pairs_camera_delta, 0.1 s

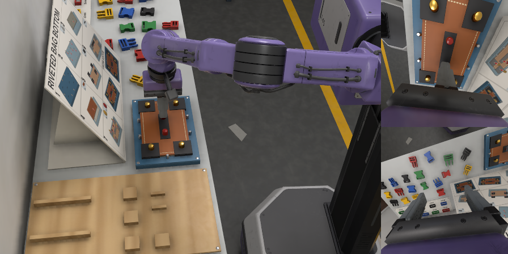R -143 -402 1445, -1 70 71, 4 71 -70, 94. L -72 -42 1378, -2 70 71, -99 7 -9, 0. Base. Camera 1848, 1 -70 -71

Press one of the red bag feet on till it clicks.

R: position x=-4 y=+1 z=+1 rotation rx=+0.0 ry=+0.2 rz=-0.1 | L: position x=+0 y=+1 z=-1 rotation rx=-0.1 ry=+0.5 rz=-0.5 | base forward=+0 left=+0 turn_left=+0.0
